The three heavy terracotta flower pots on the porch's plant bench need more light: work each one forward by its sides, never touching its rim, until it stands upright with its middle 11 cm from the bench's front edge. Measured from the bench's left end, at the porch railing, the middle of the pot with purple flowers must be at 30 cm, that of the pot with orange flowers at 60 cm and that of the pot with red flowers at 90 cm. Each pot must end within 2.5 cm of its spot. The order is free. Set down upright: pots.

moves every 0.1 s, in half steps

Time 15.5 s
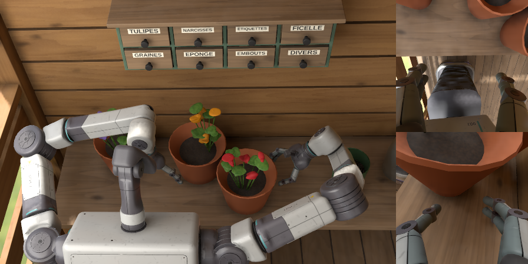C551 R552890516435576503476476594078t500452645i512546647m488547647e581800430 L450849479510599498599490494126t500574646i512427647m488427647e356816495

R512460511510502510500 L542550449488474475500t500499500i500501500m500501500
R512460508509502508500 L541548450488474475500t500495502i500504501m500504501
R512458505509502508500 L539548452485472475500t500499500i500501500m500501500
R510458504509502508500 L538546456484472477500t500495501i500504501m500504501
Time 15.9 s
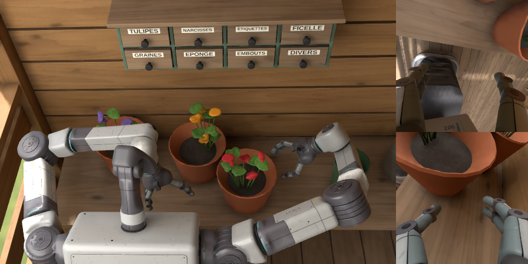C551 R554883519431572508479469593078t500452645i512546647m488547647e583801427 L458859470526596493596475512125t500571646i512429647m488429647e355825496

R511462502509502508500 L537542460482472478500t500501499i500499499m500499499
R511462502509502508500 L537540463482472481500t500497501i500503501m500503501
R511464500509502508500 L533538468482472481500t500502499i500499499m500499499
R510464498510502507500 L532536472482472481500t500497501i500502501m500502501
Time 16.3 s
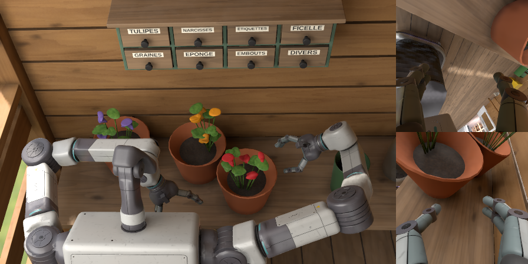C551 R557875520427567514482461591078t500452645i512546647m488547647e584803423 L468869462543589488585464537122t500570646i512431647m488431647e355834496

R510466498509502505500 L530536476481472482500t500501499i500499499m500499499
R508466497507502507500 L529534481480470484500t500496501i500503501m500503501
R508466497507502507500 L526532486480470484500t500501499i500499499m500499499
R508468497507502507500 L527530492480470484500i500499499m500499499
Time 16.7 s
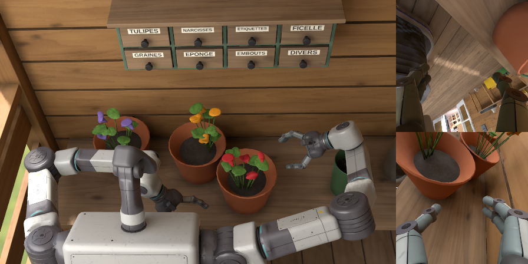C551 R559869520424562519486455588078t500452645i512546647m488547647e585805419 L474876459556582486570462560120t500569646i512432647m488432647e354844494

R508468500507502507500 L528530496481472485500t500501499i500499499m500499499
R510470498507502507500 L527530500481472485500
R508468497507500507500 L526528505480470487500i500501500m500501500
R507470498507500507500 L523524508481470488500e494532489
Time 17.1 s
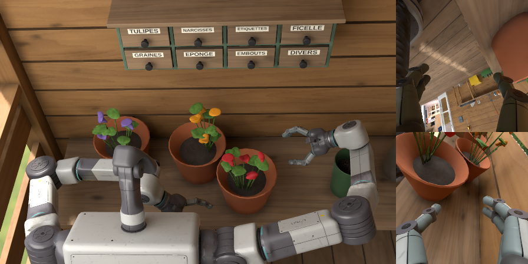C551 R561864521422558523489451586078t500452645i512547647m488547647e586806416 L480882459565575487555465576120t500569646i512431646m488431646e353853492

R506472500506502505500 L520520511484474491500
R504480498504502504500 L515516511488480492500
R500486497 L509508508491486495500
R498492496 L503502503
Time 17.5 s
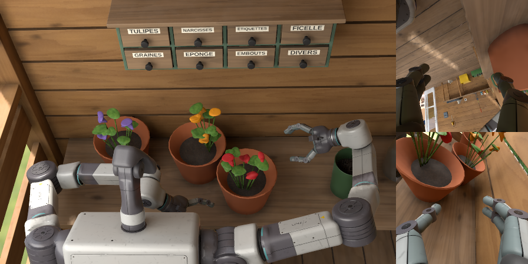C551 R562860521420555525491448585078t500452645i512547647m488547647e586807415 L483886461571570491540470587120t500569646i512432647m488432647e352858490

hold
hold
L503502503497494497500t500499500i500501500m500501500
L509508508493488496500
L512514517487480493500
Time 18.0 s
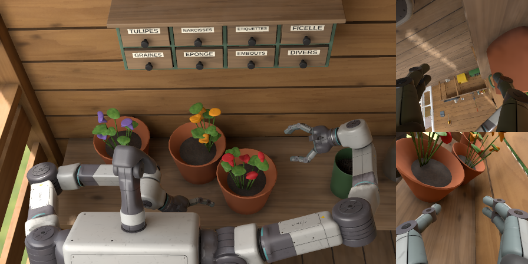C551 R562860521420555525491448585078t500452645i512547647m488547647e586807415 L485887463573568492536472589118t500568646i512433647m488433647e352860490

L516518523486476492500
L520520532483470489500i500501500m500501500
L523520537481468491500
L521520542481468491500t500496501i500503501m500503501
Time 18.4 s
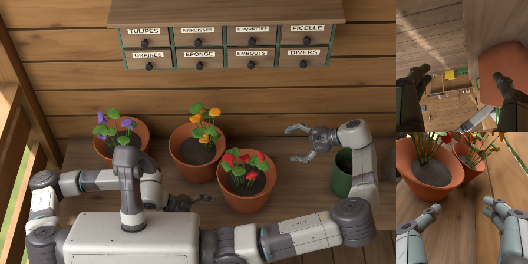C551 R562860521420555525491448585078t500452645i512547647m488547647e586807415 L489891469578563499515482597117t500568646i512434647m488434647e352867486

L521520547481466491500t500499500i500501500m500501500e507532484
L520520552481466491500t500497501i500503501m500503501e508530486
L520518554483466492500t500494501i500505501m500505501e514530485
L520518557483468492500t500501500i500499500m500499500e516532485
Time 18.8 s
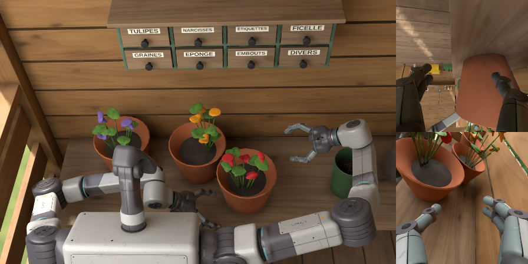C551 R562860521420555525491448585078t500452645i512547647m488547647e586807415 L494896481580559510491496599110t500564647i512437647m488437647e354873483

L521514560484468493500e519528488
L519512550487472496500t500503499i500498499m500498499e522524491
L521506536493476496500i500499499m500499499e528520493
L528502523497482497500
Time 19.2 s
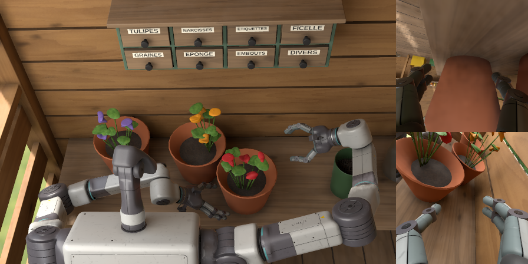C551 R562860521420555525491448585078t500452645i512547647m488547647e586807415 L498899492579557520471506596113t500566646i512435647m488435647e359878481

L536500517499486499500
L536496511500492500500
L533498506
L534496499
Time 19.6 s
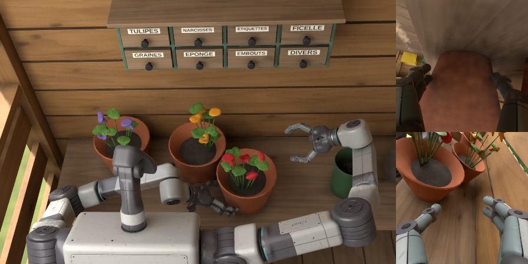C551 R563860521420555525491448585078t500452645i512547647m488547647e586807415 L506899495578557525465507593114t500566646i512435646m488435646e367880481

L541496494e543496507
L554494495501502499500m500502501
L566494493t500494502m500503501
R498496496 L573494489t500489503m500504501
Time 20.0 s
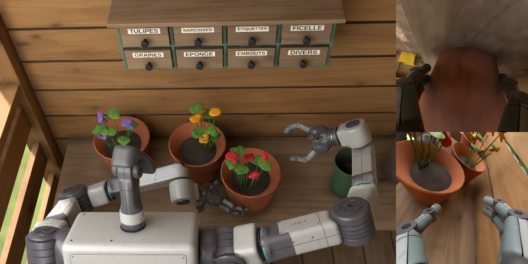C551 R562860521420555525491448585078t500452645i512547647m488547647e586807415 L514900495577558526464506593126t500577642i512435646m488432646e376880482

R500496494 L577492485501506499500t500485504
R498494496 L573492486t500486505i500503501m500506502e569486502
L572492488501506499500t500484505i500506501m500509502
R496496496 L570492489t500480506i500510502m500514504
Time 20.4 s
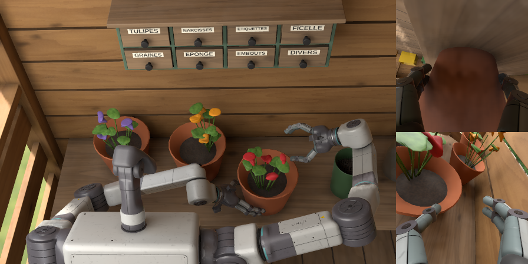C551 R563860521420555525491448585078t500452645i512547647m488547647e586807415 L529900494578558525465506593124t500576643i512437647m488431645e390879482

L570492489500506497500t500477506i500511502m500517504
L570492489i500507501
L570492489501506499500t500479505
L568492489i500503500e563478488
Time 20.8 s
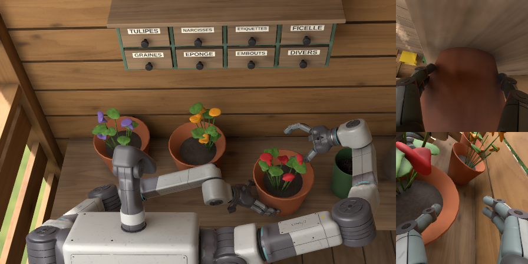C551 R562860521420555525491448585078t500452645i512547647m488547647e586807415 L540900493578558524466506594120t500575643i512443648m488431646e403877479

L558492488500506497500t500481505i500502500m500515503e553478490
L542492490t500483504i500501500m500513503
L528492491t500484504i500500501m500512503
L518492492t500486504i500499500m500511502
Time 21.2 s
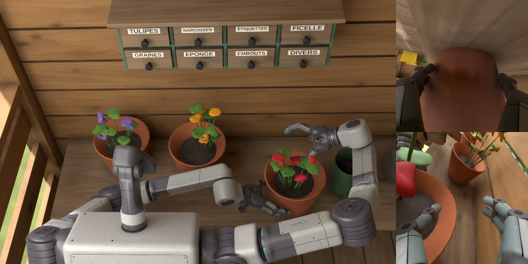C551 R562860521420555525491448585078t500452645i512547647m488547647e586807415 L550900492578558524467506594121t500575643i512442648m488431646e410874477

Lt500487504i500499500m500510502
Lm500512503
hold
L503492494500504500500
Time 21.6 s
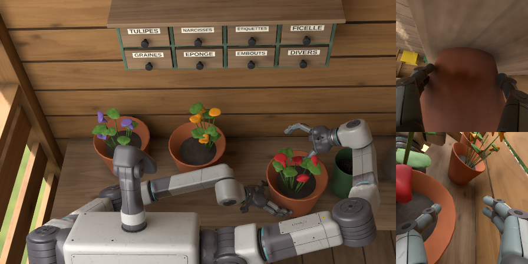C551 R563860521420555525491448585078t500452645i512547647m488547647e586807415 L551900492579557523467506594121t500575643i512441648m488431646e411874477

hold
Lt500486504i500501500m500513503
R497494494
Lm500514503
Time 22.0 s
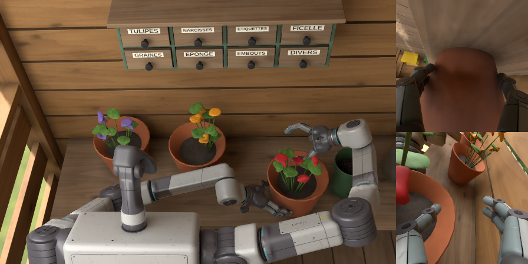C551 R562860521420555525491448585078t500452645i512547647m488547647e586807415 L552900492578558523468506594120t500574644i512442648m488431646e412873477

Li500501500
Lm500513503
hold
L494494495
L487494493t500488503m500512503
L476494491t500489503m500514503
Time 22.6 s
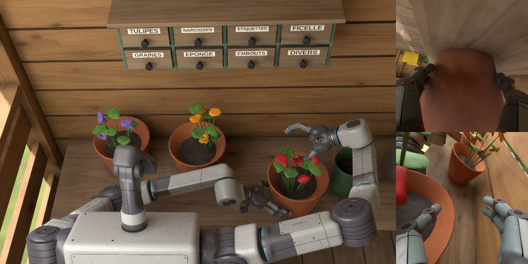C551 R562860521420555525491448585078t500452645i512547647m488547647e586807415 L551900491579558522469506595117t500571645i512442648m488432646e410874477

L463494490499504499500t500492502i500499500m500512503
L454496490499506499500t500494501m500507501
R498496496 L454498493500508500500t500502499i500493499m500495499
R511496497501500499500t500503500i500498500m500498500 L466492487496506496500t500503499m500493498
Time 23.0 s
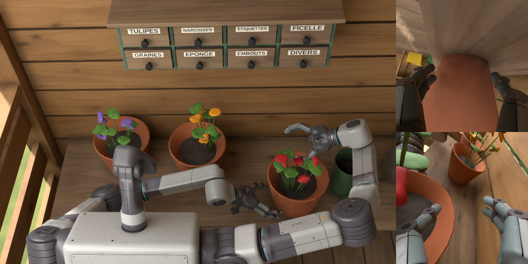C551 R562860521420555525491448585078t500452645i512547647m488547647e586807415 L544899489580557520471507596104t500563646i512441648m488442648e402876479

R534494499504502496500t500506500i500495500m500495500 L478482477488500492500
R552492500505504494500t500501500i500499500m500499500 L480472468480494487500t500500499i500499499m500498499
R562488501507504493500t500508500i500494500m500494500 L475470466472490483500t500499500e468530487
R559486501505504491500t500501500i500498500m500498500 L465472473470490480500
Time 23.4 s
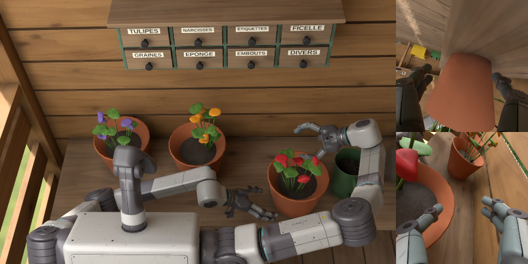C551 R572859522422556528491445583071t500456646i512543647m488544647e586807416 L538895484584552515470522593112t500565645i512436647m488436647e396881478

R555486502505506491500t500505500i500496500m500496500 L458474480468488478500
R545486501505506491500t500500499i500499500 L456478489468488478500t500499500m500501500
R541486500507506490500t500501500m500499500 L453482497467488477500
R534486499507506490500t500501500i500499500m500499500 L451486503468490478500t500498500i500502500m500502500
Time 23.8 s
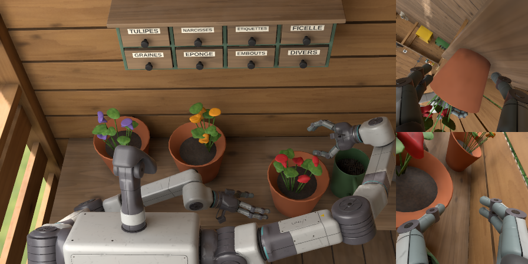C551 R583857523427560534490443581064t500459645i512541647m488540647e586807417 L530890481590542511468547582111t500564646i512436646m488436647e386890472

R530486500505506491500t500505500i500496500m500496500 L448488506468490478500t500499500i500501500m500501500e444532472
R527486500505506491500t500502500i500498500m500498500 L446486508468488478500e444528472
R525486499505504491500t500506500i500496500m500496500 L447488510468488478500
R527486498505504491500t500513498i500490499m500490499 L449488507470490480500m500501500
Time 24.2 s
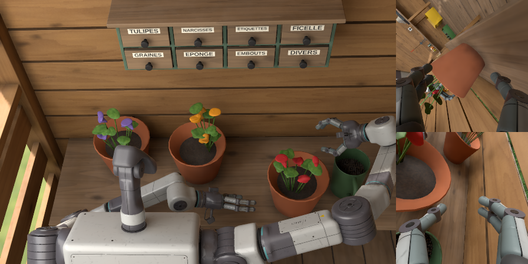C551 R590855524433563539490440579058t500463645i512538647m488538647e586807416 L519888483595530510471569566109t500563646i512438646m488437647e374897466

R528486499505506491500t500501500i500499500m500499500 L452488505470490480500
R527488500505506491500t500498500i500499500m500499500 L459488500475490482500
R523490499504504493500t500495501 L469488498483492486500
R513492498 L481490496488496492500
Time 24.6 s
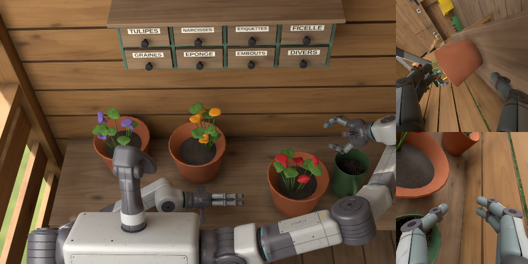C551 R596854525438565543489438578052t500465645i512535647m488534647e586806416 L510886484597520512476583550108t500563646i512438646m488438647e366902458

R503496497501500499500
R498496496 L499496499499500499500
hold
hold
hold
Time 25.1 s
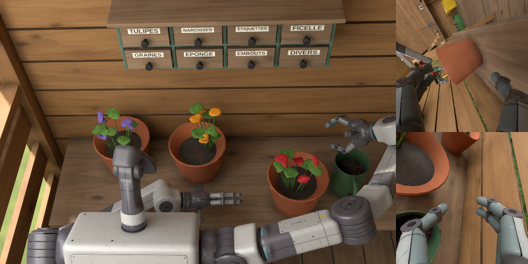C551 R597854525438565543489438577053t500465645i512535647m488534647e586806416 L510886484597519512477585548108t500563646i512438646m488438647e365902457

hold
L500496497
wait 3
R496490496 L499492499
R497478494e500490506 L500480497501500499500e515498473
R497464494503500500500e499472504 L500466497503500500500e522490450
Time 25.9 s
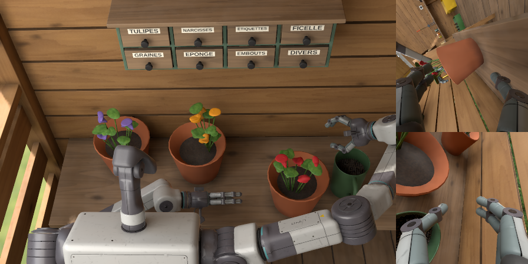C551 R597853525438565543489438578053t500465645i512535647m488534647e586806416 L510884484597519512478585548108t500563646i512438646m488438647e366903455

R497450492e496450504 L498454496e523470443
R495444490e495440509 L498448496e521456448
R496440493e492434512 L497442497e520450455
R497444497e491436513 L499446499500500500500e517446464
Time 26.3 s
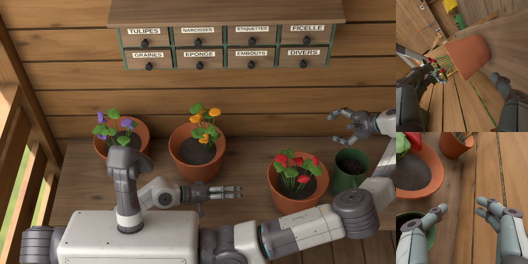C551 R597841524438564544489437577053t500465645i512535647m488534647e585793415 L510873484597519512478584549108t500563646i512438646m488438647e371895444

R497450497e492440514 L499450499e512444473
R497452497e491442513 L499454499e509442476
R496452496e491442513 L499452499e508442480
R498456496e491446513 L499456499e506442481
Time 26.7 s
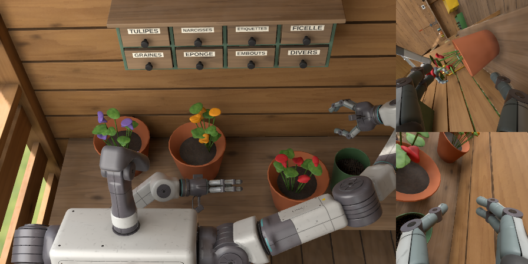C551 R597831524438565544489437577053t500465645i512535647m488534647e583781417 L510864484597519512478584549108t500563646i512438646m488438647e372883438

R497456497e489448515 L499456499e506442481
R497456497e489450515 L499456499e506442481
R497454497e488450516 L499456499e507442484
R497456497e488452516 L499456499e505442486
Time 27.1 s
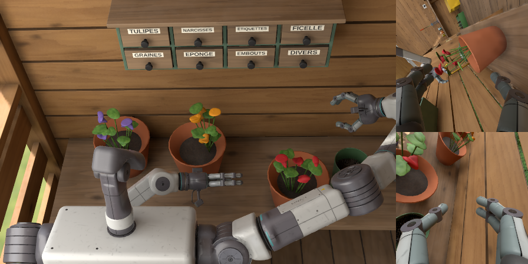C551 R597822524438565544489437577053t500465645i512535647m488534647e582770418 L510855484597519512478584549108t500563646i512438646m488438647e373871434

R496458499e488456516 L499460499e507444487
R497458500e486458517 L499458499e507444487
R497458497e486460517 L499458499e507444487
R497458497e486462517 L499458499e505444488
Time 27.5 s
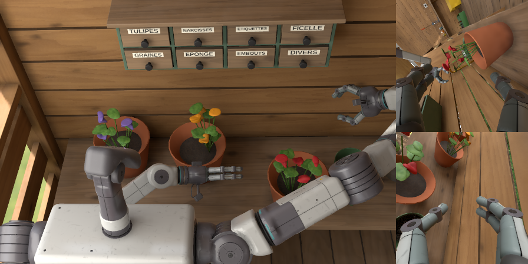C551 R597814524438565544489437577053t500465645i512535647m488534647e579760420 L510846484597519512478584549108t500563646i512438646m488438647e374859431

R497460497e486466517 L497458497e507446490
R496462499e487470520 L499462499499500499500e507446490
R496472499499500499500e487476520 L499472499e507448487
Re489488517 L499484499e505464491
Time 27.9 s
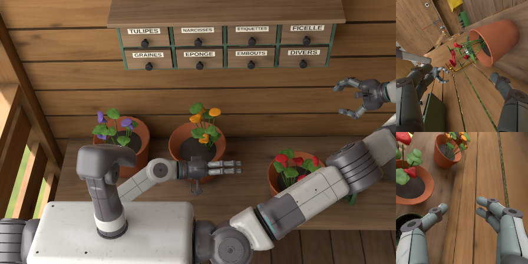C551 R597807525438565544489437577053t500465645i512535647m488534647e577752422 L510839484598519512478585548108t500563646i512438646m488438647e374848429

R496496499 L499494499
L497502500499500501500
R499494499500502500500
hold
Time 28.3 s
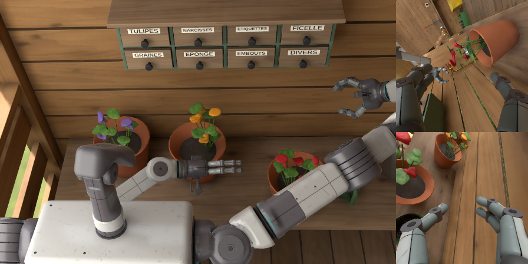C551 R597808525438565543489438577053t500465645i512535647m488534647e577752423 L510840484597519512477585548108t500563646i512438646m488438647e374846428

R497490494
R494492492501498499500 L496492496501500499500
R485498486505494494500 L493492499503502497500
R474504475510492490500t500501500i500499500m500499500 L487488505504506496500m500499500
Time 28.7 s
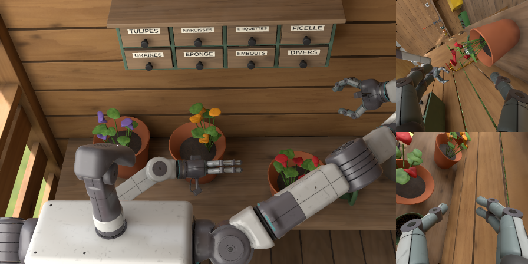C551 R597808525438565543488437577053t500465645i512535647m488534647e577750421 L510839484598519512478585548108t500563646i512438646m488438647e374847428

R456506462514486483500t500505499i500496499m500496499 L480484506507510496500
R445508454518482478500t500501500i500499500m500499500 L473482508508514494500
R436510448520480475500t500506499i500495499m500495499 L468484511507514493500
R434510447522480474500t500500501i500500501m500500501e520492414 L466486513504514493500t500501500i500499500
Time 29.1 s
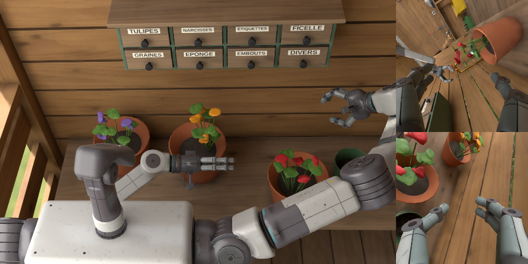C551 R588811517442568545472432568048t500467645i512533646m488532646e582745405 L506837486599515504485583554109t500563646i512438646m488437647e373846428

R434508447523480475500t500505500i500496500m500496500e513490422 L466488510501512493500
R434506447523480475500t500500501i500500501m500500501 L464488513498512493500t500502500i500499500m500499500
R432506447523482475500i500499500m500499500 L461494510497510494500t500501500
R430508446523482475500t500499500i500499500m500499500 L458494510496508493500t500501500i500499500m500499500
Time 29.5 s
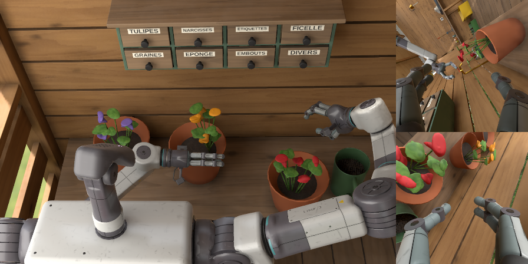C551 R573814506450571549449429549044t500470646i512530647m488530647e584743388 L498835489599510495495584555111t500565646i512437646m488437647e371846428

R430508446523482475500 L456498509493506493500m500499500
R430508446525482474500t500501500i500499500m500499500 L455500510488504495500t500501500i500498500m500498500
R429510450525482474500t500506499i500496499m500496499 L454506509484502493500i500499500
R428512452525484474500t500503500i500497500m500497500 L452510510481498494500t500501500i500499500
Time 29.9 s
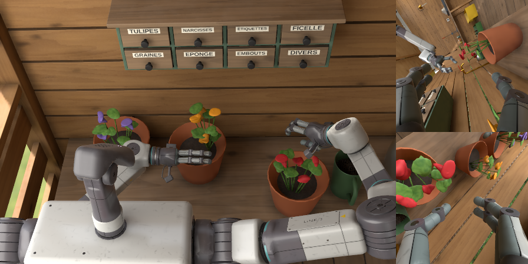C551 R561817496456571555433433531042t500470646i512529647m488529647e582739374 L490835491599506491499587549113t500566645i512435646m488435647e368847427

R430516454525486474500t500506498i500495499m500495499 L451514509477494495500
R429520459526486475500t500500501i500500501m500500501 L448516512473490494500t500501500i500499500m500499500
R431522463526488475500t500501500i500499500m500499500 L447524510469488493500
R435524470522490477500t500507499i500495499m500495499 L451526509467486494500t500501500i500499500
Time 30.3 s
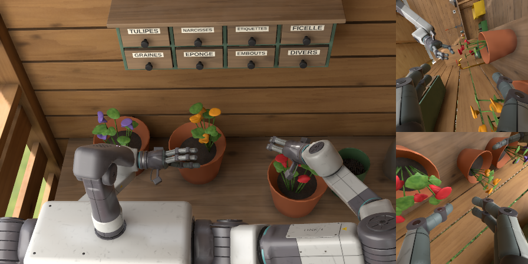C551 R545822487464567565417445510035t500474645i512526647m488526647e581740366 L478840493600499497502595530116t500567645i512434646m488434646e363849421

R443528479520492478500t500501500i500497500m500497500 L455528510466482496500e486516454
R447530486518492481500t500505499i500496499m500496499 L459528509466480493500t500501500i500499500m500499500e490516452
R454532490516494482500t500498501i500501501m500501501 L465530508466480493500e491514454
R463530496515498484500t500501500i500499500m500499500 L469526507467480494500t500501500i500499500
